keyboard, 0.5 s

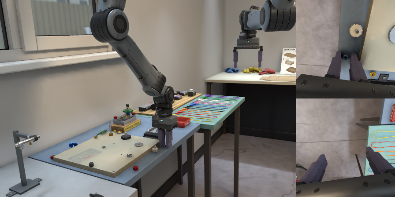R 453 140 1260, 0 100 0, -92 0 40, 94. L 49 425 1055, -1 100 0, -80 -1 59, 23. Base. Camera 1239, -1 21 98, 100 6 0

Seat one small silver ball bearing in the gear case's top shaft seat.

L> x23
